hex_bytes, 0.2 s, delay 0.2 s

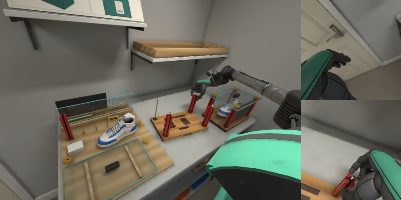R 301 350 653, -23 97 -5, -34 -3 94, 22, tips 15 21 124, 15 73 126, 6 44 73, -10 41 64, -22 40 58. L -469 121 8, 0 100 0, 66 0 -75, 96, tips 15 12 123, 21 -106 124, 4 -106 125, -13 -107 122, -28 -104 102. Base. Head -42 26. Camera 491, 5 52 85, 100 -9 0

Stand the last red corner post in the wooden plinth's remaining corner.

84B7F77597FB7FD7E1C738008008008008008008008008008007FE80C800800800800800800800800800000800800800800800800800800800800800800800800800800800800800800
